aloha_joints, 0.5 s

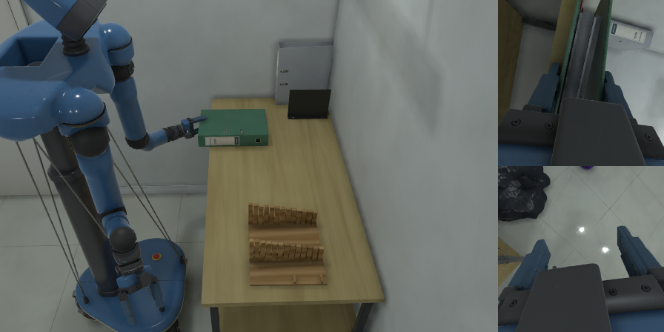R joints 65 -10 138 0 -85 -33, 248 -576 1000, 28 -62 -73, -60 -71 37, 94. L joints 75 -1 63 114 -50 -33, 349 608 804, 87 50 -3, 0 7 100, 55. Torso joints 696. Base. Camera 521 -1223 2155, 3 74 -67, 100 -3 1
[1.307, -0.023, 1.096, 1.984, -0.878, -0.578, 0.59, 1.135, -0.174, 2.411, -0.003, -1.487, -0.570, 1.00, 0.696, 0.000, 0.000, 0.000]

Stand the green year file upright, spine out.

[1.292, -0.093, 1.330, 1.767, -0.779, -0.349, 0.48, 1.139, -0.173, 2.406, 0.000, -1.485, -0.573, 1.00, 0.696, 0.000, 0.000, 0.000]
